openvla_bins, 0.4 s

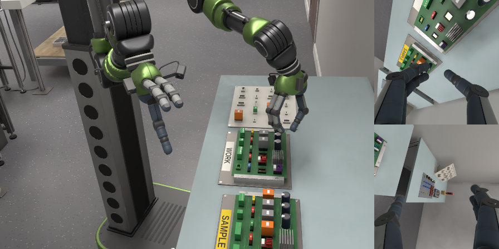R -34 4 760, 40 77 -49, 9 -57 -82, 126, tips 0 -75 146, 12 74 147, -12 74 147. L 264 5 1080, -5 97 22, 92 -4 39, 28, tips 0 23 145, 12 -22 146, -12 -22 147. Base. Camera 787, -8 -84 -54

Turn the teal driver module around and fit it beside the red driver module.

128 128 128 128 128 128 255 128 128 128 128 128 128 128 128 128 141 127 135 108 75 117 57 128 128 128 128 128 128 128 128 128 128 128 128
